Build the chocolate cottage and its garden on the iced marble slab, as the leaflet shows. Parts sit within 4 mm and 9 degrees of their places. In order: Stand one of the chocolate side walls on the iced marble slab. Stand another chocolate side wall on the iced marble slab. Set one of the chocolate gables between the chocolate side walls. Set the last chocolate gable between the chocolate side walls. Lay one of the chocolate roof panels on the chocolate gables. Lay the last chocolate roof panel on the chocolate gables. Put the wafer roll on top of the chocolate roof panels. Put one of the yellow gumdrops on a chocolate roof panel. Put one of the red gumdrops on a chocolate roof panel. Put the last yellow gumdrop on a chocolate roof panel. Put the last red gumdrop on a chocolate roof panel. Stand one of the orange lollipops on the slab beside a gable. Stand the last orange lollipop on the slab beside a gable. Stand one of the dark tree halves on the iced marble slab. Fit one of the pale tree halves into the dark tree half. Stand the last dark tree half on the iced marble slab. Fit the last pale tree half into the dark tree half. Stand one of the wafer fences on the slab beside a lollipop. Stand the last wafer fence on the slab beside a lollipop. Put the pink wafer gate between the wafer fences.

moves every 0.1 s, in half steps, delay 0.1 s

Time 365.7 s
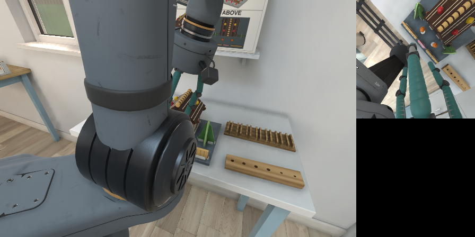C534 R493561345473596510538501593080e490464289

hold
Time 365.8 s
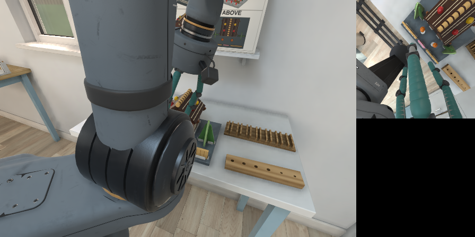C534 R493561345473596510538501593080e490464289

done
